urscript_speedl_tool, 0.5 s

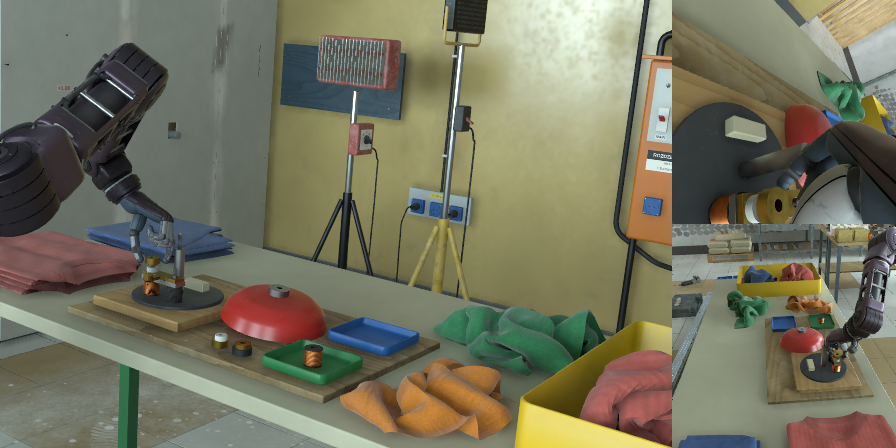R -294 399 1538, 6 97 -25, 98 0 21, 19, tips 13 18 104, 13 62 106, 5 36 62, -8 33 55, -18 33 50. Base. Camera 505, 2 20 98, 100 -7 0

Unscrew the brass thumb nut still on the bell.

speedl(in_tool([0.001, 0.000, -0.002, -0.01, 0.00, -0.06]), a=5)
rq_move(222)
set_thumb([0.000, 0.010, 0.000])
set_index([-0.001, -0.015, -0.001])
set_middle([0.000, 0.000, 0.000])
set_ring([0.000, 0.000, 0.000])
set_little([0.000, 0.000, 0.000])
set_base([0.000, 0.000, 0.000])
